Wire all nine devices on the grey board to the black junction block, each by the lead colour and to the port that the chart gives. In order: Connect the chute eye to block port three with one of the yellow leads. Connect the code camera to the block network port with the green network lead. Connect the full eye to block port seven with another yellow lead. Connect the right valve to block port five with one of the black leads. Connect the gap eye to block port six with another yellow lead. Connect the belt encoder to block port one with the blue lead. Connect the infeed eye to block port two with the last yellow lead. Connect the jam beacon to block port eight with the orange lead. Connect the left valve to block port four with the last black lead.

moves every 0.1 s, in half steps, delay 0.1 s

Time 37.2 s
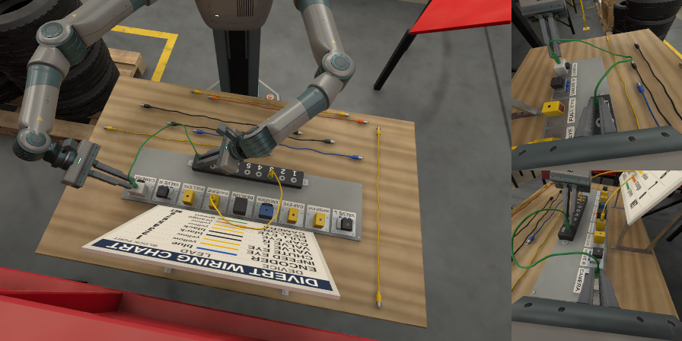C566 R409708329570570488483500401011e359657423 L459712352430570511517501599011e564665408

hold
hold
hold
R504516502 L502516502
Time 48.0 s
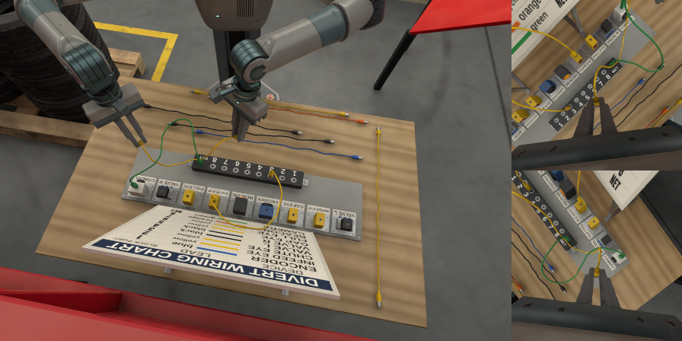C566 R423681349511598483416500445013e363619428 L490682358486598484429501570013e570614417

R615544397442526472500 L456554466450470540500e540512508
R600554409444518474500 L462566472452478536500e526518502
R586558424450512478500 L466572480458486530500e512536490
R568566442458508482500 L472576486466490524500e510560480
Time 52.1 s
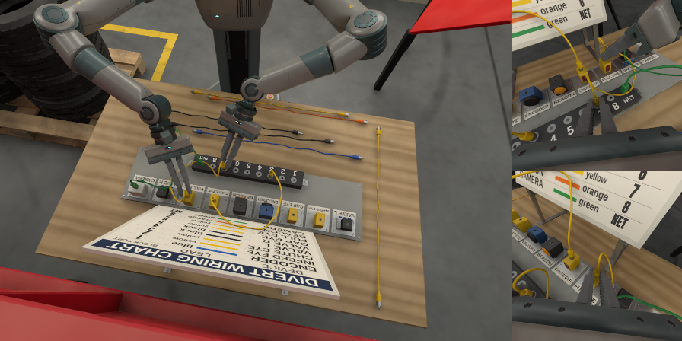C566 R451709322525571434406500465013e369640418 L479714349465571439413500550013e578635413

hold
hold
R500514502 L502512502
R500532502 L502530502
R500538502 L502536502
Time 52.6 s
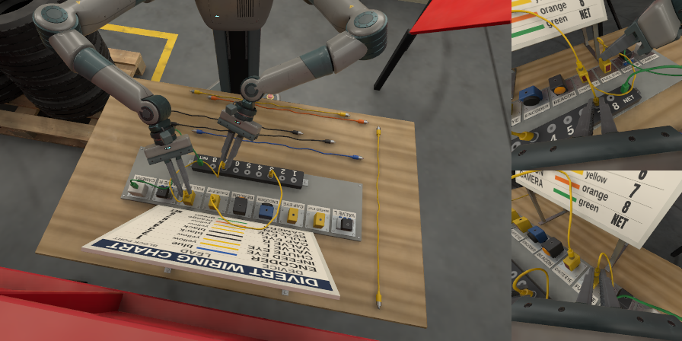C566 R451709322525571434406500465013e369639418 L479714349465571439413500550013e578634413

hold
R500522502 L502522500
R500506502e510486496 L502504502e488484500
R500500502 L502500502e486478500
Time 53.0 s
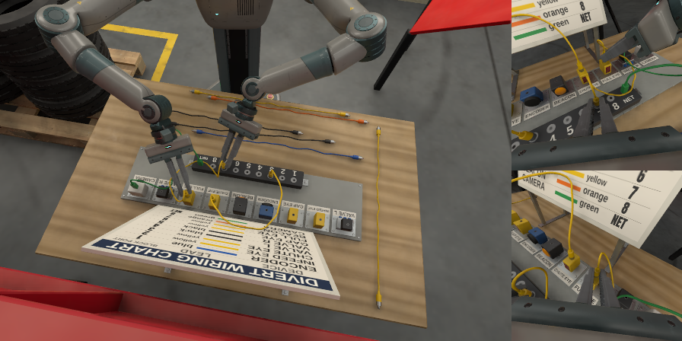C566 R451709322525568431406500465013e368642418 L479714349464568436413501550013e579638413

R500500502506500502511 L502498502506498498511
hold
R500498502
hold
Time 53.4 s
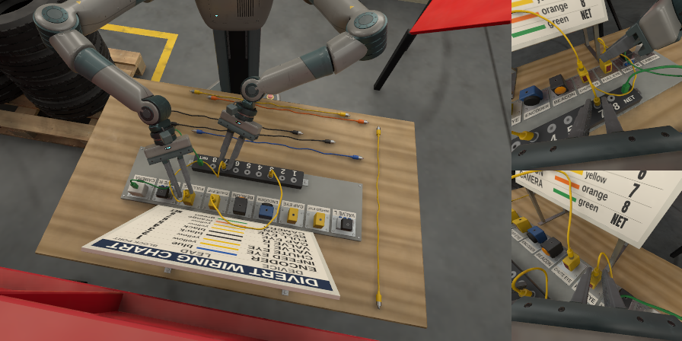C566 R451709322525571434406500465024e369640418 L479714349465570438413500549024e578635413

hold
hold
hold
hold
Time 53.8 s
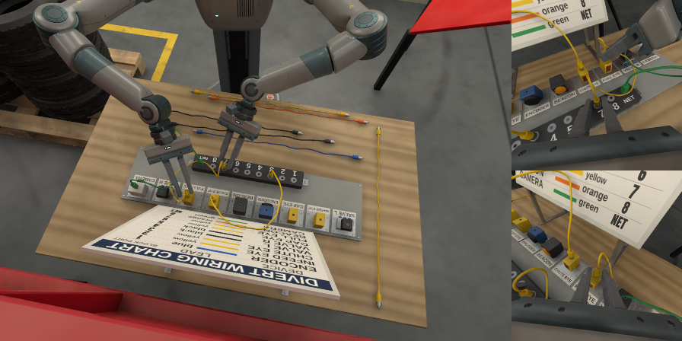C566 R451709322525571434406500465024e369639418 L479714349465571438413500549024e578635413

hold
hold
L498500502
hold
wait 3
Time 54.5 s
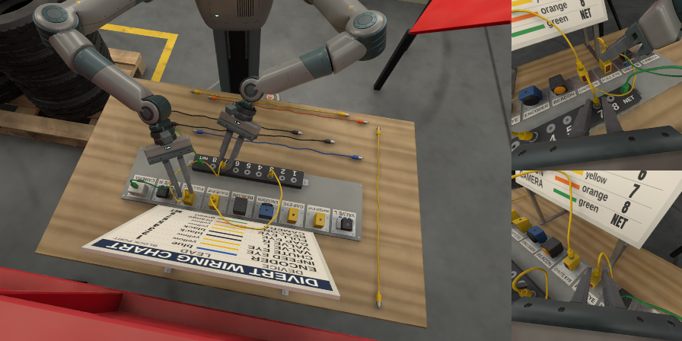C566 R451709322525571434406500465024e369639418 L478714349465571438413500549024e578635413

R498488512 L508488512
R494470526502498500500 L514472526500502498500
R490432550506494502500 L530442554506506496500
R488398574514490506500e472426536 L542418580512512492500e546408544
R485380594524484510500e476408542 L555408596522520486500
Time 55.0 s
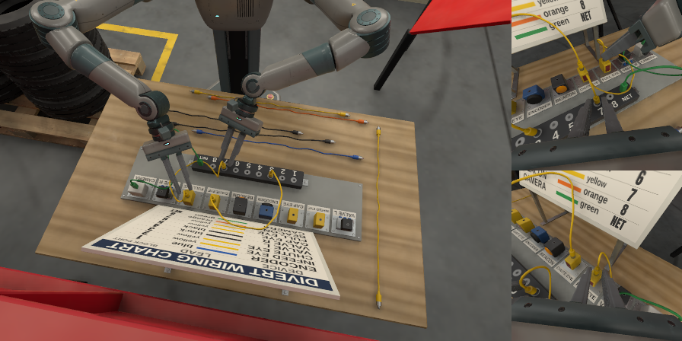C566 R450705325525572435407500464024e367637420 L480710352465571439413500550024e580632415

R485382608532476516500e484408542 L563416600530528478500
R479410622540468520500e488428536 L568442588536536472500
R471438634546464526500e492444530 L570472574540540466500
R461470642550462530500e494460522 L570498558542544462500
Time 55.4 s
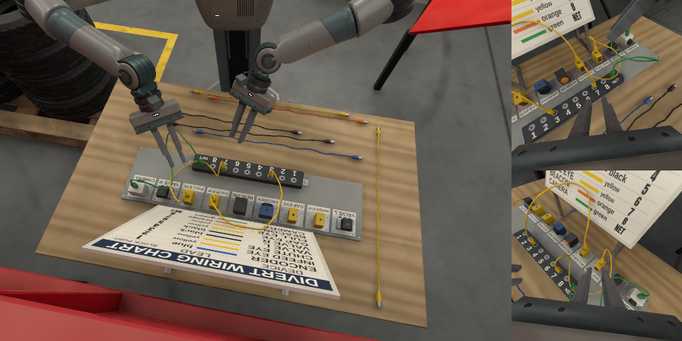C566 R447687341526582449411499454024e362622427 L490697367466582454421502561024e588613425

R453490646550460532500e498470516 L572512550542546458500
R447508644548460536500 L574518546540548456500
R441518642544460538500 L576518546536548454500
R433530636542460542500 L578518542532546452500
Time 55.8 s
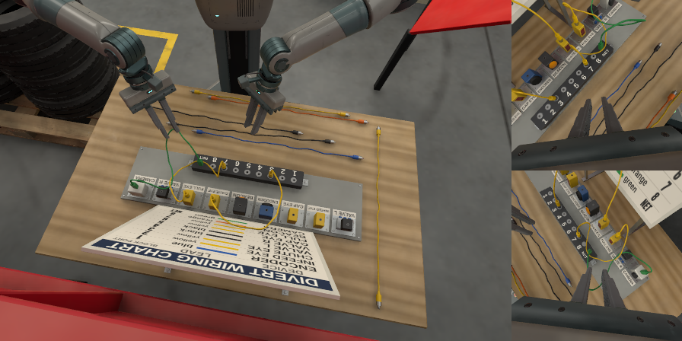C566 R440684364518596478424500436024e360616432 L502698376479596482439501579024e589610427

R425538628540460544500 L580516538528546450500
R419546618538462546500e514496490 L580516536524544446500
R415552608536462548500e518498486 L582514532520544444500
R411554600534462550500e524498482 L582512530516544444500
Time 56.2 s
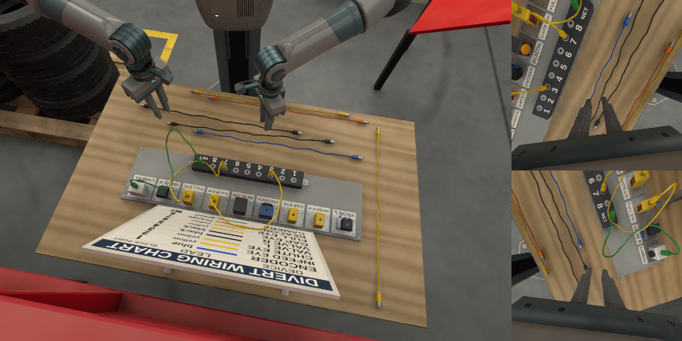C566 R429690385497600501440499420024e360615432 L515701382504600501463500593024e583610424

R411552594530462552500 L582510528512546444500
R412548590526462552500 L582510526508546442500
R414544584524462552500 L580512524504544442500
R422546576520464550500 L574518520502540446500
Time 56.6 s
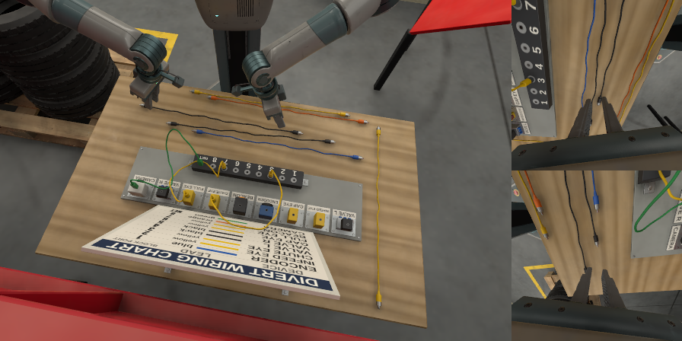C566 R414699401467593514459499409024e363614430 L528703387536593504488500599024e574608421

R432552566516468548500 L564530516500536452500
R450564554512474540500 L552550512498530460500e444520476
R466572544508480532500 L540568508496522468500e446538470
R478568532506486524500 L526568506496516476500e464554468
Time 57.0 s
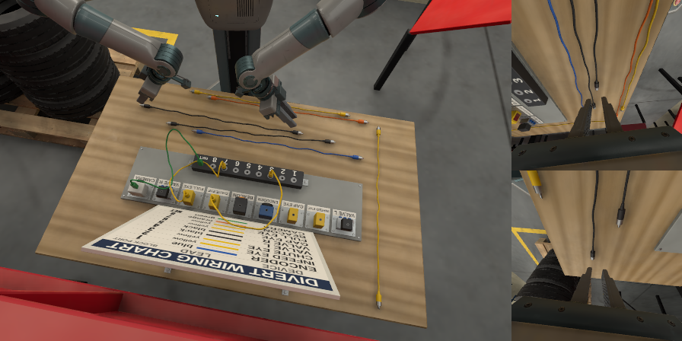C566 R402708412441579514478500403024e368618425 L539708389561579494510500599024e565608419

R486556524502492518500 L518556504496512482500e486566468
R494534514502496510500 L510534504e498552478
R498516508 L506518504
hold
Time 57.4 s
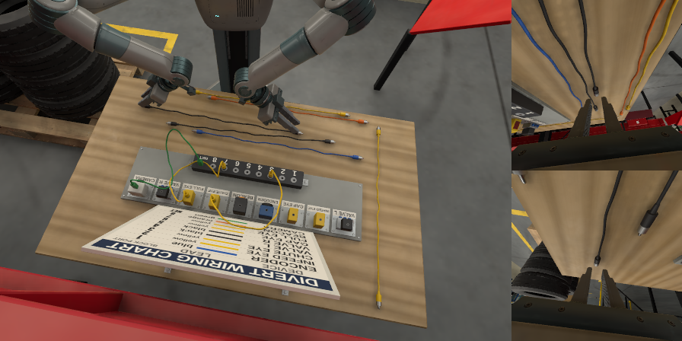C566 R399718416431571511484500401024e374624419 L543718390569571487518500598024e561617414

hold
hold
hold
R502498502
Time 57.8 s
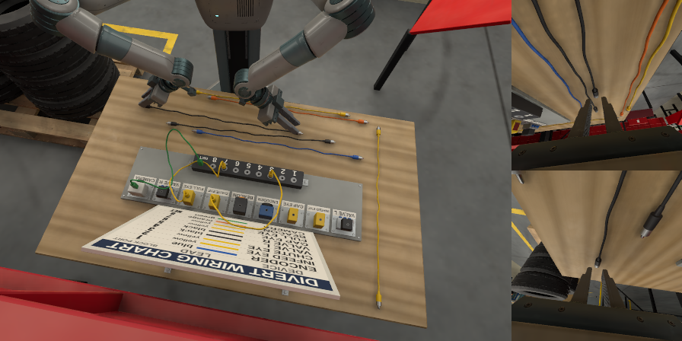C566 R398719417431571512484500401024e375625418 L543719390570571486519500598024e561618414

hold
R502502502 L502502502500502500497
R506510502498500502500 L504510502
R508518502 L504518502502504500500
R506522502 L504522502
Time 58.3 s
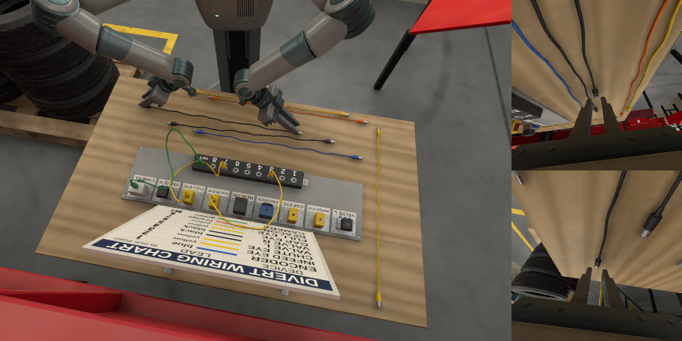C566 R399719417431571511484500401024e375625418 L543719390569571486519500598021e561618414

R504520502 L502520502
R500512502e508506494 L502512504
R500510502 L500508506
R500508502 L502508504
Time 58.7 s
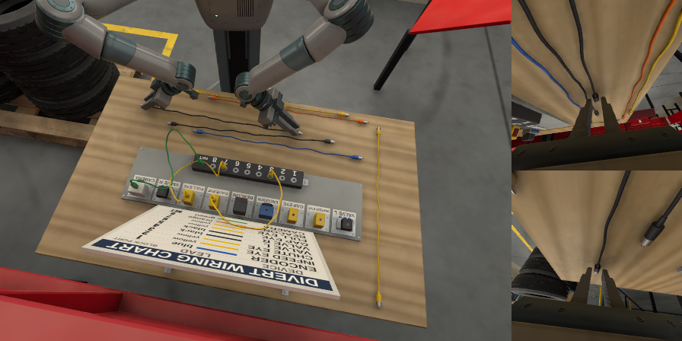C566 R399723417430570511484500401024e377628416 L543723390569571486521499598021e561621413

R502510502 L502512504
R502512502 L502512502
L500510502
hold
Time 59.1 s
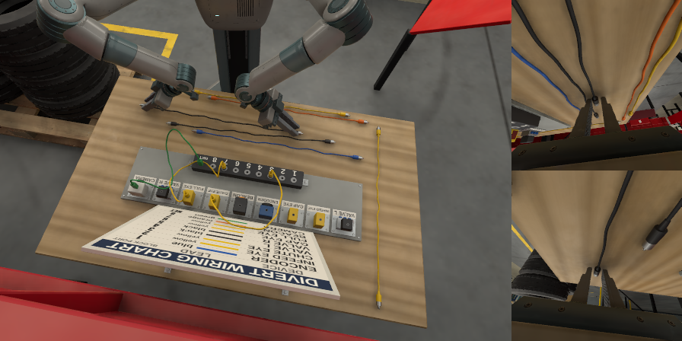C566 R399725417430571511484500401024e377629416 L544725390569571486521499598021e561622412

R500502502
hold
R500502502500500500476 L500500502500500500479
hold
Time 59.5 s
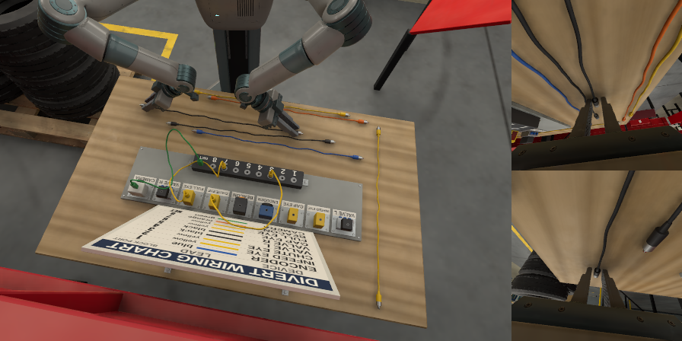C566 R399725417430570511484500401020e377629415 L544725390569571486521500598021e560622412

hold
hold
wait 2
R504486498498500496500 L496484502500500504500
R508468498498500492500 L492468502500500508500
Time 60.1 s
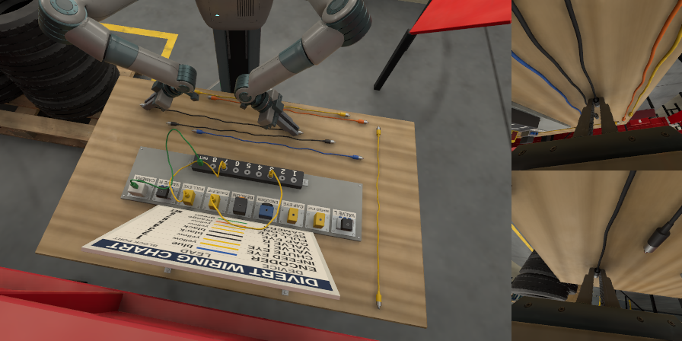C566 R399725417430570512484500401013e378629415 L544725391570570486520500598013e560622412

R514440496496502486500 L486440502502498514500
R520418494496506480500 L482418504504492520500
R524404480494518472500 L478404498504478528500
R524398462492530466500e438444564 L474398490504464536500
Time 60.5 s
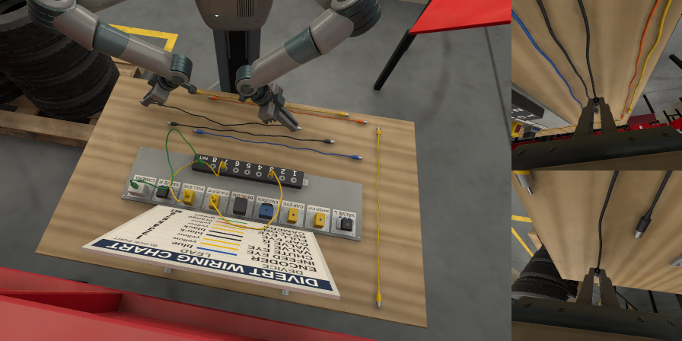C566 R402716416436576511482499402013e373624419 L541716391564576488518500598013e565617415

R524396446488540460500e434452568 L470396480502452542500
R524396438484544458500e440462564 L468396474500446546500
R528400430480546458500e446474556 L464400470496444548500
R530408422478546458500e458484544 L460408466492444548500
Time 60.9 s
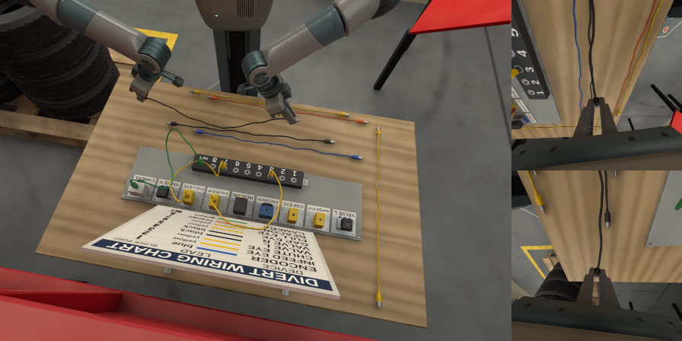C566 R406699407458589517461499408013e362615431 L536699387545589504491500600013e575609421

R537428402474546458500e472494528 L450430456488444548500
R543448384470546458500e484504512 L442448446484446548500
R549462370466544458500e492512500 L434464438480446548500
R549470364462544460500e496516494 L432470434474446548500
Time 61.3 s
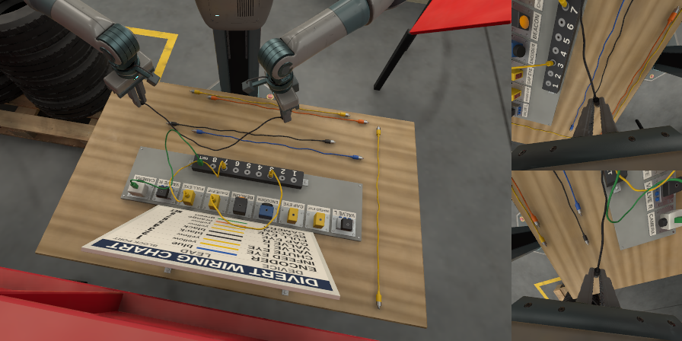C566 R412687390486598511438500422013e356613437 L527687379517598507460500592013e583607425

R549470360458544462500e500514492 L432470432470446546500
R547470360456544466500 L432470430466448544500
R547472358454542468500 L434472428462450542500
R547480358450540470500 L436480426458452540500e518496512
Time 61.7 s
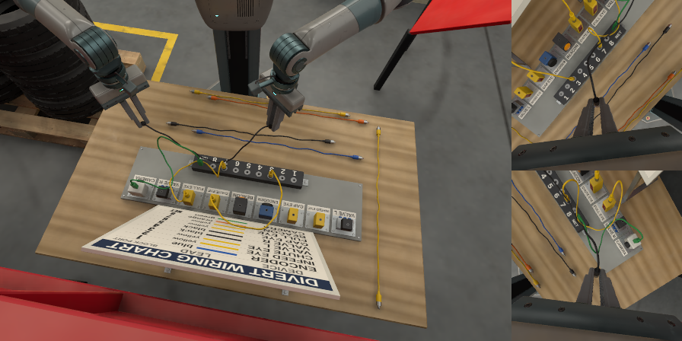C566 R419682367507599490420500440013e356615436 L516683367491599492434500575013e587608427

R545504356446536470500 L438512424454458540500
R543530362442528470500 L440542426450466540500
R537548378444520472500e490552484 L446564436450476538500e514530492
R533552396448514476500 L452570448454482532500e504530486
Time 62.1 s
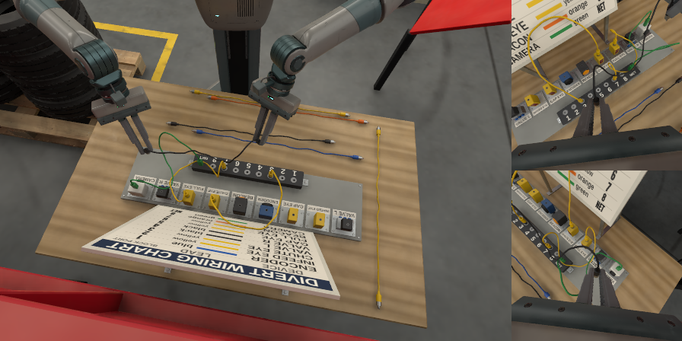C566 R426683343518590459409499458013e356619433 L506685354475589463418501557013e590608429

R528552414454510480500 L460568458458488528500e500542478
R524556436462508486500 L468570472468492522500e500562470
R518564456472504490500 L476572482476496516500e504578468
R514560478 L488564490
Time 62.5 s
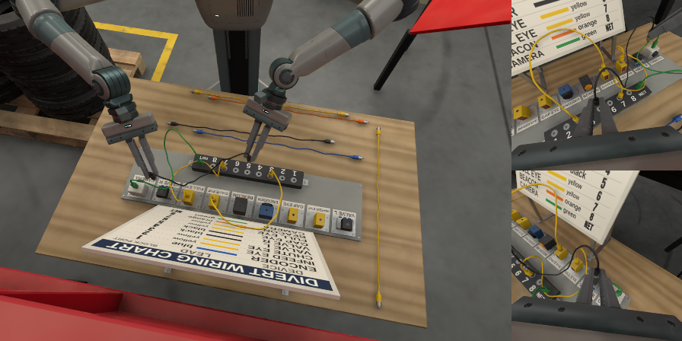C566 R430692328524574438407500464013e355627431 L499697347467574442413500550013e591614426

R508548492492500498500 L494546496
R504528500 L498526502
L500512504
hold
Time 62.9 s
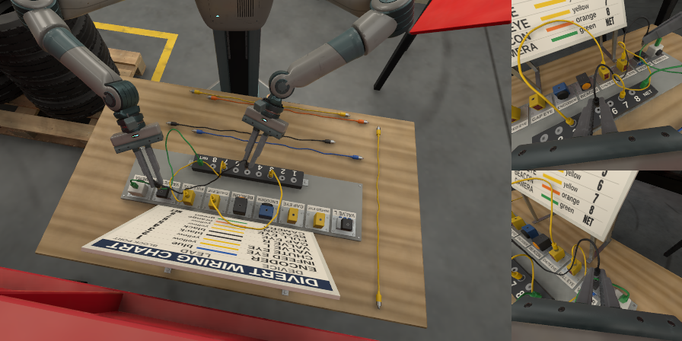C566 R431700326525571434407499464013e355633429 L498705346465571439413500550013e592624423

R502500504
hold
hold
hold
hold
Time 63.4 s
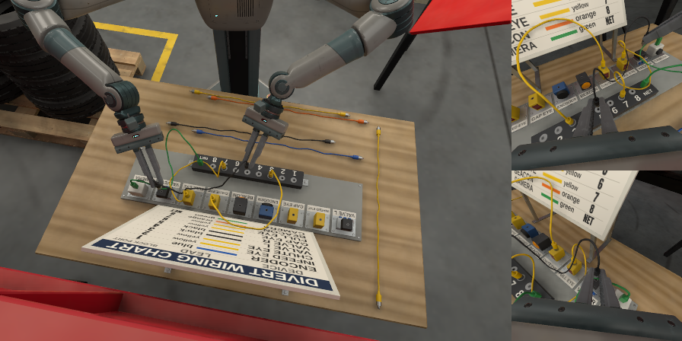C566 R431700326525571434407499464013e355634429 L498705346465571439413500550013e592624422

hold
R500500490500502498500 L502514502498498500500
R500504482 L504528502
R500516482 L504536502
R502524488 L504532500e498530490
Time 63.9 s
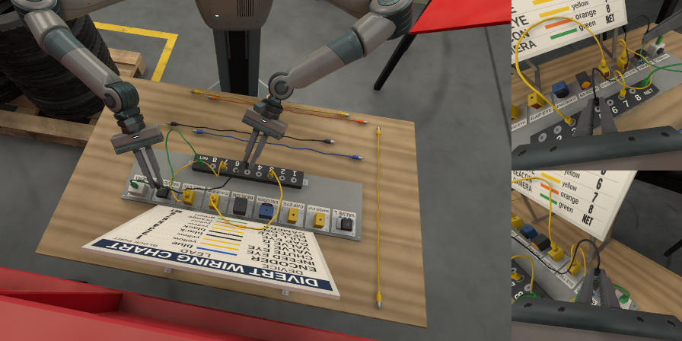C566 R431701325525571434406500465013e355634429 L498707346465571439413500549013e592626422

R502526498 L502526502e498522492
R500522502 L500524504e496520492
R498516510 L500524504e496522492
R496508516 L502530502e496524492
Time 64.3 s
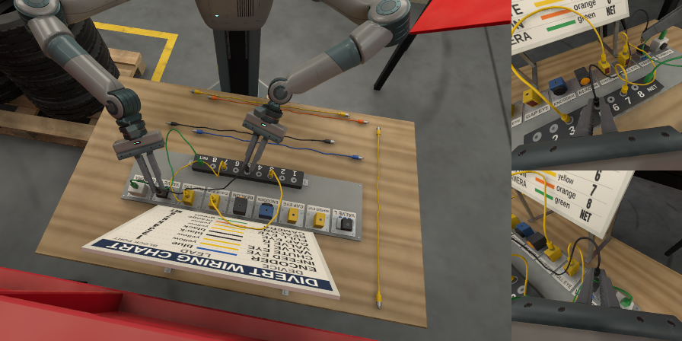C566 R431705323525571434406500465013e356637427 L498712346465570438413500549013e593630421

R496504524 L502536502e496526492
R494500526 L502542502502500500500e494528490
R494500522 L502540502e492524490
R496500516 L502534502
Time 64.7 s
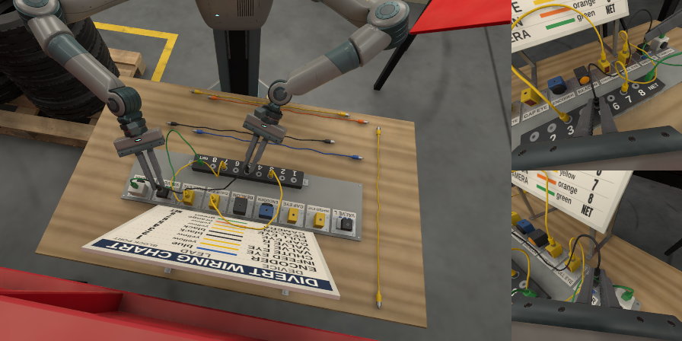C566 R430706327525570433406500465013e354638429 L498714346465569436413501549013e593634420

hold
hold
R504500492
R506498484
